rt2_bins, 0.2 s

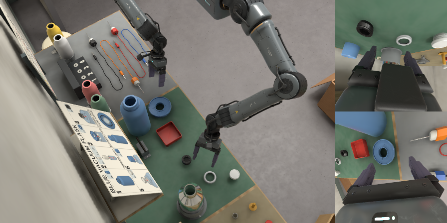R 378 37 139, 35 31 -89, 2 -95 -32, 94. L 414 504 86, 50 31 -80, -53 85 0, 80. Camera 747 975 1627, -19 -44 -88, -84 53 -9

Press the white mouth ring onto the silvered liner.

0 131 132 124 138 127 119 0 130 145 118 141 107 138 38
